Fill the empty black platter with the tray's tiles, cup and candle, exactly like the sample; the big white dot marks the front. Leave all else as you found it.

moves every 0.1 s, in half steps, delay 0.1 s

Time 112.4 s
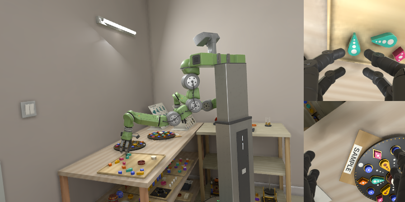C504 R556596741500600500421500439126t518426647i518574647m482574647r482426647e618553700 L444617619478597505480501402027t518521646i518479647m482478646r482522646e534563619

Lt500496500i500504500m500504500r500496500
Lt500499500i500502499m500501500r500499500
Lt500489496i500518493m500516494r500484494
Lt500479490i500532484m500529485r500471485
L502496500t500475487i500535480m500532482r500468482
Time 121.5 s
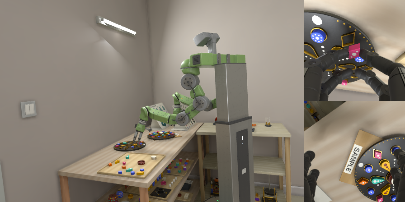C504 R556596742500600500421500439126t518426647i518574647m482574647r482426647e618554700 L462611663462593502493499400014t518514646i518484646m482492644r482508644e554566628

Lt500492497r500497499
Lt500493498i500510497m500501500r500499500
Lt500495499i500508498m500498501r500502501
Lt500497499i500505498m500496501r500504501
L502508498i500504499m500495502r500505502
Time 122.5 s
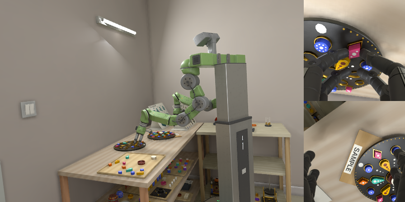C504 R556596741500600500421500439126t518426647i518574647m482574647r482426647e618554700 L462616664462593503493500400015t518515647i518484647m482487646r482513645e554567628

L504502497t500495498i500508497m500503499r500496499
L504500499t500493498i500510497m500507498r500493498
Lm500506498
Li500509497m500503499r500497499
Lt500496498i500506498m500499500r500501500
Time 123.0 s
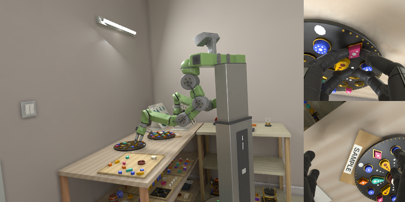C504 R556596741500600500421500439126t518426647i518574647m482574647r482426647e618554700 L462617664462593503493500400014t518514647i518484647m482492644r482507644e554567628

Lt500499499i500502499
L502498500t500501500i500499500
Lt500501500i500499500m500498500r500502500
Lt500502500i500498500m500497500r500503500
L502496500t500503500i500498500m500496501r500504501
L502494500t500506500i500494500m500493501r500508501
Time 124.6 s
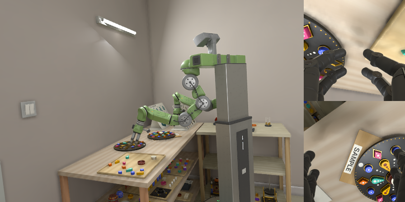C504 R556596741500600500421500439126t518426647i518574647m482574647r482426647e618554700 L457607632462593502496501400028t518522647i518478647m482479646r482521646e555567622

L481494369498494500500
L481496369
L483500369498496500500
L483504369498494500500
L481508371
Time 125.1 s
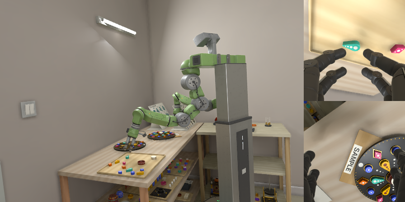C504 R556596741500600500421500439126t518426647i518574647m482574647r482426647e618554700 L452607596462593501500501400028t518522647i518478647m482479646r482521646e547565614

L481512371498496500500
L484518383498496500500
L487522401498496500500
L490524425498496500500
L494524450
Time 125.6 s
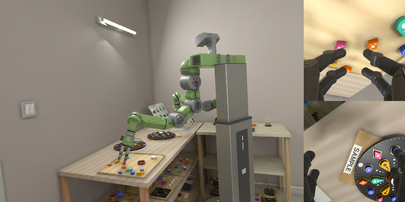C504 R556596741500600500421500439126t518426647i518574647m482574647r482426647e618554700 L447612564463593500503501400028t518522647i518478647m482479646r482521646e536563602

L497514476498498500500
hold
hold
L502498502
L502500500t500496500i500503500m500502500r500498500
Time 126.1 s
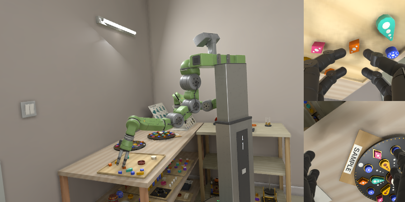C504 R556596742500600500421500439126t518426647i518574647m482574647r482426647e618554700 L446615559463593499504500400028t518522647i518478647m482479646r482521646e535563600

L502512500500494502500t500494500i500506500m500505500r500496500
L502522500500490502500t500494500r500496500
L502516502t500496499i500506499m500505500r500496500
L502504502500498500500i500502499m500501500r500499500
Lt500492497i500511496m500510497r500490497
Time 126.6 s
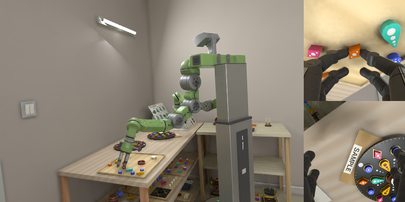C504 R556596741500600500421500439126t518426647i518574647m482574647r482426647e618554700 L446618559462593497509500400016t518516647i518484647m482484646r482517646e536564601

L502498500t500485494i500520491m500519492r500481492
Lt500482492i500525488m500523489r500476489
L502496500t500484493i500523490m500515493r500485493
L502484500t500486494i500520492m500509496r500491496
L502472502t500489496i500517494m500505498r500495498
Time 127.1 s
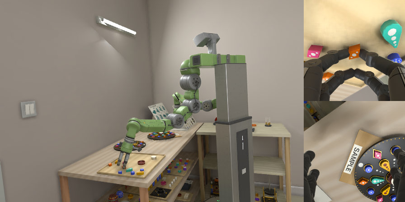C504 R556596741500600500421500439126t518426647i518574647m482574647r482426647e618554700 L446618559463593497509500400012t518514646i518485646m482495642r482506642e536564601

L500466520t500490497i500514495m500503499r500497499
L494466544500502500500t500492497i500512496m500501500r500499500
L489474571t500493498i500510497m500499501r500501501
L486482594500504500500t500495498i500507498m500497501r500503501
L481488614t500496498i500506498m500496501r500504501
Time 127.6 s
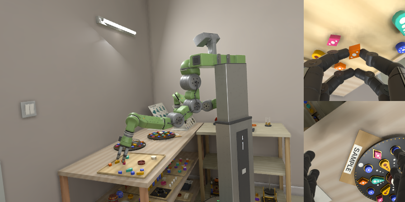C504 R556596741500600500421500439126t518426647i518574647m482574647r482426647e618554700 L444610571462593497508500400014t518514647i518485647m482493644r482507644e537563607

L478490627500504500500t500496499i500505499m500495502r500505502
L477492635502506500500t500497499i500504499r500505502
L477492637502506500500m500497501
L479494632502506500500m500498500
L479494634502506502500t500498499i500504498m500498500r500502500
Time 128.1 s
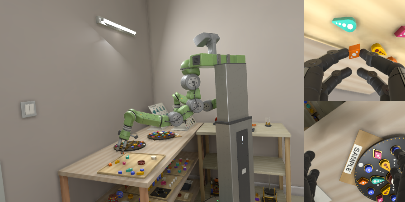C504 R556596741500600500421500439126t518426647i518574647m482574647r482426647e618554700 L437608607463593498503499400015t518515647i518484647m482488646r482513646e536563618

L477496635
L477496635500504500500i500503499
L477496633500506500500t500495498i500506498m500503499r500497499
L479498632502506502500t500491497i500511496m500508497r500492497
L479500634502506502500t500490497i500513495m500509497r500490497
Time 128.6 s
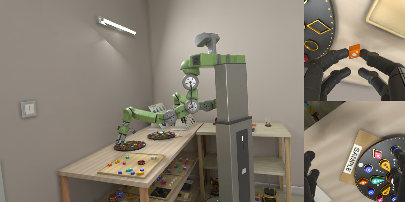C504 R556596741500600500421500439126t518426647i518574647m482574647r482426647e618554700 L430608645463593500499499400015t518515647i518484647m482488645r482514645e528559631

L479502634502506500500t500491497
L479502632t500493497i500511496m500501499r500498499
L478502630500504502500t500495498i500509497m500498501r500502501
L480504620500506502500t500497499i500507498m500496502r500504502
L483506601t500497499i500506498m500496502r500505502
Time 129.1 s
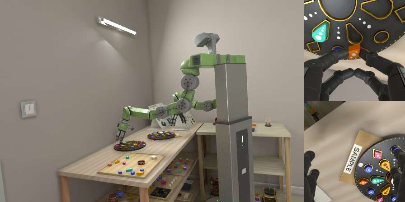C504 R556596742500600500421500439126t518426647i518574647m482574647r482426647e618554700 L423610682462593501495499400014t518514647i518484647m482492644r482508644e515549648

L488506576502504502500t500497499i500505499m500496502r500505502
L492506553t500498499i500504499m500496501r500504501
L497504525i500503499r500503501
hold
Lm500498500r500502500
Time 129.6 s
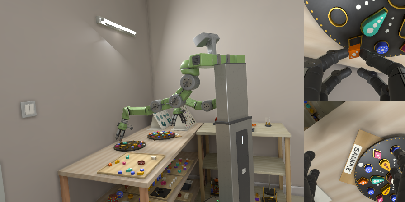C504 R556596742500600500421500439126t518426647i518574647m482574647r482426647e618554700 L420612698462593502493500400015t518515647i518484647m482487646r482514646e510542656

Lt500497499i500505499m500501500r500500499
Lt500496498i500506498m500502499r500498499
Lt500494498i500509497m500505498r500496498
Lr500495499
L504496497t500493497i500511496m500505498r500495498
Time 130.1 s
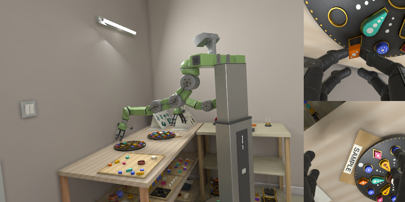C504 R556596741500600500421500439126t518426647i518574647m482574647r482426647e618554700 L420612697462593503492500400014t518514647i518484647m482489645r482512645e510543656

Lm500503499
Lt500494498i500509497m500501500r500499500
Lt500495499m500499501r500501501
Li500508497r500502501
L504502499t500496499i500507498m500498501r500502501e496484503
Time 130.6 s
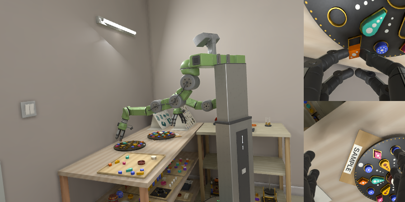C504 R556596741500600500421500439126t518426647i518574647m482574647r482426647e618554700 L420612697462593503492500400014t518514647i518484647m482492644r482509644e510543656

L506512499500504500500i500505498m500497501r500503501e496488503
L506516499t500497498m500496501r500504501e498500500
L506518497t500497499i500504499m500496501e498506502
L502510500t500498499i500503499r500503501
L502506500t500496499i500505498m500500501r500499500
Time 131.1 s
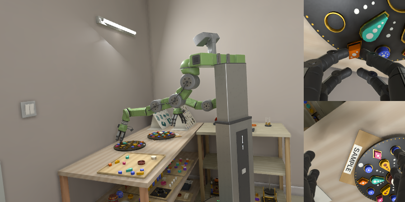C504 R556596741500600500421500439126t518426647i518574647m482574647r482426647e618554700 L421616697462593503491500400015t518515647i518484647m482487645r482513645e509542656

L504502499t500494498i500508497m500503499r500497499
Lm500504499r500496499
Lm500503499r500498499
Lt500496498i500506498m500499500r500501500
Lt500497499i500505499r500502501
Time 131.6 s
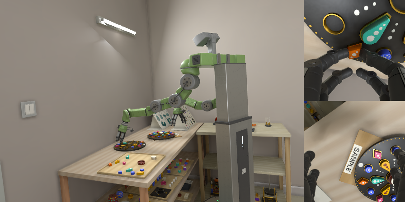C504 R556596741500600500421500439126t518426647i518574647m482574647r482426647e618554700 L420617697462593504491500400014t518514647i518484647m482490645r482511645e509542656

Lt500498499i500503499m500499500r500501500
Lt500499500i500501500m500501500r500499500
Lt500501500i500499500m500501500r500500499
Lt500502500i500498500m500499500r500501500
Lt500502500i500498500m500497500r500503500
L504496499t500503500i500497500m500496500
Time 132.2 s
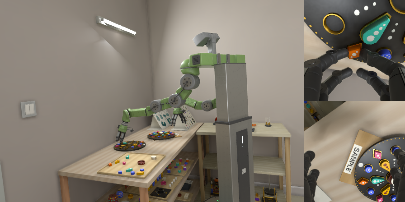C504 R556596741500600500421500439126t518426647i518574647m482574647r482426647e618554700 L420617697462593504491500400019t518517647i518482647m482488645r482512645e509542656

L504490499t500507500i500493500m500491501r500509501
L504478499i500495499m500491501r500509501
L506470489500496500500m500492501r500508501
L509466472500488498500i500499500m500495501r500504501
L516470448499478496500r500502501
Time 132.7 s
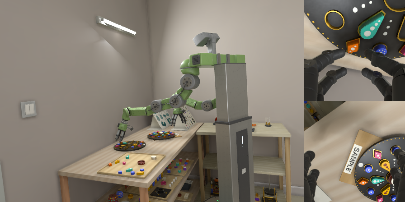C504 R556596742500600500421500439126t518426647i518574647m482574647r482426647e618554700 L422610693463593501497500400031t518523647i518476646m482478646r482522646e511542654

L522478424499468496500
L526486401501460494500m500499500
L529488386500452492500e524522455
L533490376500448492500
L535492373502446491500
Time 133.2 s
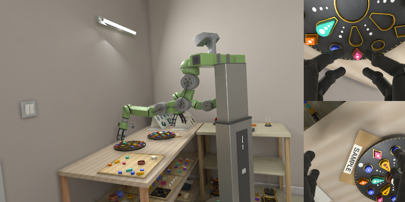C504 R556596741500600500421500439126t518426647i518574647m482574647r482426647e618554700 L428607667470595490533501406031t518523647i518476647m482477646r482523647e519548643

L535494373503446493500
L537498375503446493500
L537500375503446493500
L537502375505446493500
L537508375505446493500
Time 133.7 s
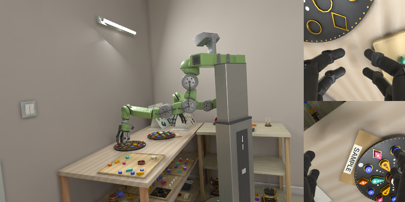C504 R556596741500600500421500439126t518426647i518574647m482574647r482426647e618554700 L438607633483597482575501434031t518523647i518476647m482477646r482523647e525550629

L539514374505446493500
L537518383505450495500
L533520396504456497500
L527522417504466499500
L521526441502474500500
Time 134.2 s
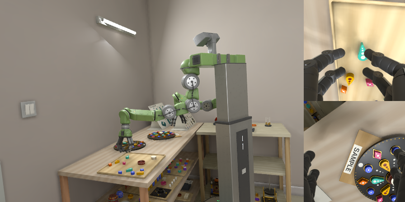C504 R556596741500600500421500439126t518426647i518574647m482574647r482426647e618554700 L447612603494598483596501471031t518523647i518476647m482477646r482523647e528551618

L516522464502484498500
L508508486500494500500
hold
hold
hold
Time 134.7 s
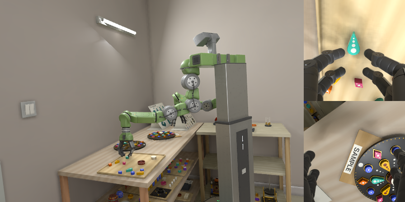C504 R556596742500600500421500439126t518426647i518574647m482574647r482426647e618554700 L449615599496598483598500479031t518523647i518476647m482477646r482523647e529552617

hold
L500512500t500496500i500503500m500502500r500497500
L498524500500498500500t500494500i500505500m500505500r500495500
L500518500t500494500i500505500r500495500
Lt500496500i500505500m500505500r500495500
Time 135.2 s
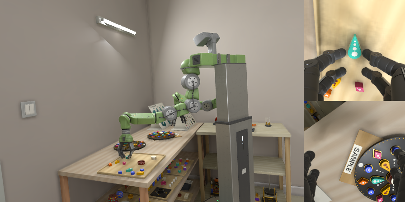C504 R556596741500600500421500439126t518426647i518574647m482574647r482426647e618554700 L449619599496598483598500479022t518518647i518480647m482480646r482519647e528553617

Lt500497499i500504499m500503499r500497499
Lt500490496i500513495m500512496r500488495
Lt500484493i500522490m500519491r500480491
L502496500i500521491m500517493
L502484500i500520492m500510496r500490496
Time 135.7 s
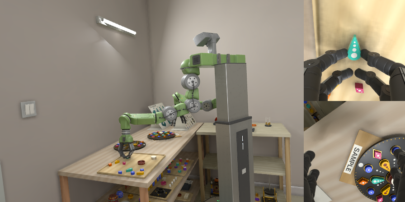C504 R556596741500600500421500439126t518426647i518574647m482574647r482426647e618554700 L449619599496598483598500479018t518516646i518482646m482493642r482505641e528553617

L503472504t500487496i500518494m500505499r500495499
L500466520t500489496i500516494m500503499r500497499
L498466541t500490497i500515495m500502500r500498500
L494470566500498500500t500492497i500512496m500499500r500501500
L493478591t500494498i500509498m500496502r500504502
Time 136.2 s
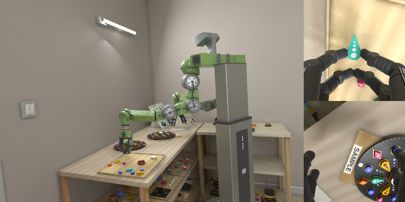C504 R556596741500600500421500439126t518426647i518574647m482574647r482426647e618554700 L447611607496598483598500480018t518516647i518482646m482493643r482506643e527549620

L491484614500498500500t500495498i500507498m500495502r500505502
L487486625502496500500t500496498i500505498m500494502r500506502
L488492631502496500500t500497499i500505499m500495502r500505502
L488498629502496500500t500498499i500504499m500496501r500504501
L490502616t500495499i500508498m500501500r500499500
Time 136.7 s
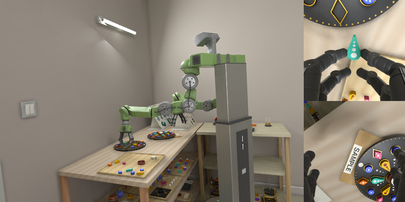C504 R556596742500600500421500439126t518426647i518574647m482574647r482426647e618554700 L444609641497598482599500483020t518516647i518481647m482486645r482513645e520544633

L491506600502498500500t500494498i500510497m500503499r500497499
L494514576i500511496m500505498r500496498
Re498498502 L498516551i500509497m500502499r500498499e485508527
L501510524500500502500t500495498i500507497m500499500r500501500
Lt500496498i500505498m500497501r500503501
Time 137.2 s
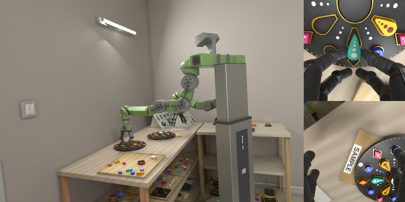C504 R556596741500600500421500439126t518426647i518574647m482574647r482426647e618553700 L442613660498598482599499484019t518516647i518482647m482489644r482510644e515543642

Lm500497501
Li500507498m500499500r500501500
L504500499t500492497i500512496m500505498r500495498e498488500
Re498494502 L504508499500498500500t500489496i500517494m500510496r500490496e498494500
L504514497500496502500t500488496i500518493m500510496r500490496
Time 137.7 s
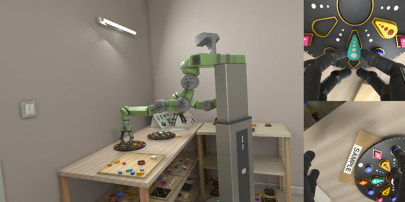C504 R556596742500600500421500439126t518426647i518574647m482574647r482426647e618553700 L442613660497598483599500485018t518516646i518482646m482491643r482508643e515541642

L506518497i500517494m500506498r500494498
L504514499t500490497i500514495m500502500r500498500
L502510500t500492497i500512496m500499501r500501501
L502504500t500494498i500509497m500496501r500503501
L504502499t500495499i500507498m500495502r500505502
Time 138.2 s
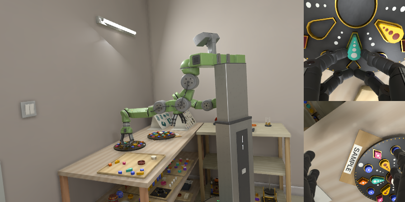C504 R556596741500600500421500439126t518426647i518574647m482574647r482426647e618553700 L442617660497598483599501486018t518516647i518482646m482492643r482507643e515543642

Lt500496499i500505499m500494502r500506502
Lt500497499i500504499m500495502r500506502
Lt500497499m500496501
Lt500498499i500503499m500497501r500503501
hold
Lt500499500i500501500m500501500r500500501
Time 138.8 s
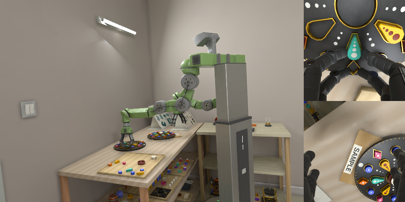C504 R556596741500600500421500439126t518426647i518574647m482574647r482426647e618553700 L442617660497598483599501486020t518517647i518481647m482484646r482514646e515544642

L502498500t500501500i500500501r500499499
Li500499500m500500499r500500499
L502496500t500502500i500498500m500498500r500501500
Lt500502500i500497499m500497500r500503500
Lt500504500i500496500m500495500r500505500
L502488500i500498500m500496501r500505501
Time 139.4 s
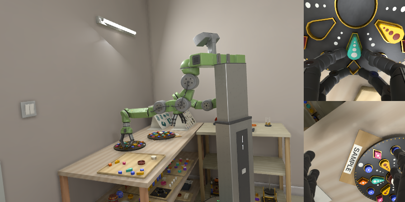C504 R556596741500600500421500439126t518426647i518574647m482574647r482426647e618553700 L442617660497598483599500486025t518520647i518479647m482483646r482515645e515543642

L504476497m500496501r500505501
L501468484500502500500i500501500m500497501
L495464464500504500500t500500499
L490470437500508500500r500502500
L485480413498512500500
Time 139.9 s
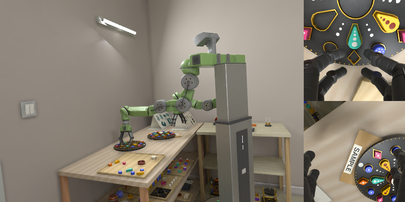C504 R556596742500600500421500439126t518426647i518574647m482574647r482426647e618553700 L441610654496598483599501484029t518522647i518478647m482479646r482521646e516542638

L479486392498516500500
L477488378498518500500
L475490372496518501500
L477492370496518501500
L477494372496518501500
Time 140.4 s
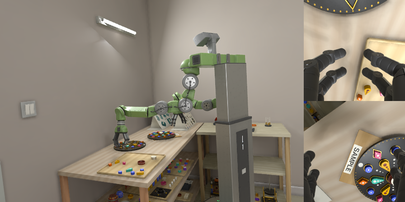C504 R556596741500600500421500439126t518426647i518574647m482574647r482426647e618553700 L434608622494598482595500468028t518522646i518478647m482479646r482522646e515544624

L477498370496518501500
L475502370496518503500
L475508372498518502500
L477514382498516502500
L480520398496514503500
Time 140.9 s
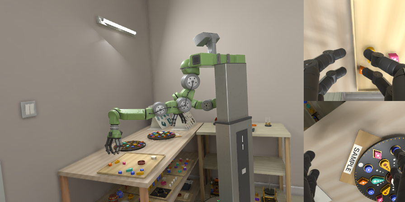C504 R556596741500600500421500439126t518426647i518574647m482574647r482426647e618553700 L427609587490598482588500452028t518522646i518478647m482479647r482522646e509543609

L487526421496512503500
L492526447498510502500
L496518470
hold
hold
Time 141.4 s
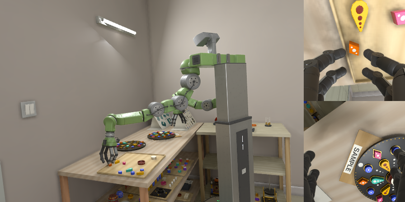C504 R556596741500600500421500439126t518426647i518574647m482574647r482426647e618553700 L424615570488598482584500445028t518522646i518478647m482479647r482522646e505542603

hold
hold
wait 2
L502498502
hold
hold
